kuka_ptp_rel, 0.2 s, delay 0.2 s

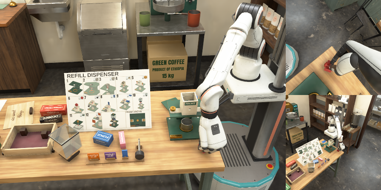R joints -53 38 83 -3 61 -78, 406 506 56, 12 -40 -91, -27 87 -41, 0, tips 21 54 176, 24 73 177, 9 64 90, -14 60 81, -31 59 73. Torso joints 531. Base. Camera 705 1273 940, -2 -80 -61, -100 5 -3

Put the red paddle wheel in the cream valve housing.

PTP_REL {A1 0.24, A2 -2.98, A3 -1.45, A4 -2.19, A5 4.85, A6 0.28}
